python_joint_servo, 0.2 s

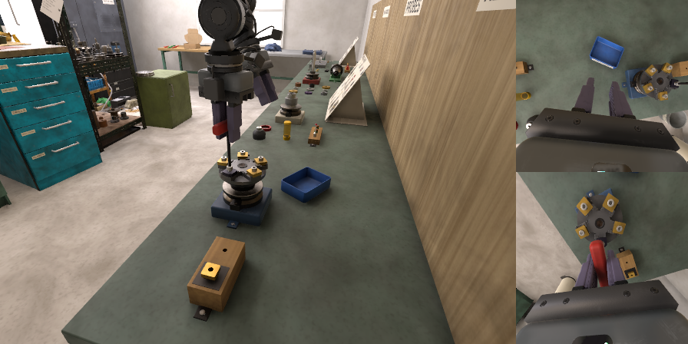R joints 88 -7 -124 97 -57 -6 -63, 324 57 218, 0 0 -100, 97 -24 0, 21. L joints 47 80 -96 129 -15 -39 -94, 349 295 234, 47 -15 -87, -31 -95 0, 30. Torso joints 648. Base. Camera 526 -423 424, -24 84 -50, 96 28 1
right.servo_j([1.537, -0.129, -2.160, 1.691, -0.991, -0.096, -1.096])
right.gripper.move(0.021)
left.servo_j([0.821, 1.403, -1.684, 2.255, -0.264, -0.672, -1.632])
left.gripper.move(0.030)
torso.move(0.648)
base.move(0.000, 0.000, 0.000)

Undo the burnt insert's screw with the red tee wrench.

right.servo_j([1.535, -0.131, -2.167, 1.686, -0.985, -0.095, -1.561])
right.gripper.move(0.000)
left.servo_j([0.821, 1.403, -1.684, 2.255, -0.264, -0.673, -1.632])
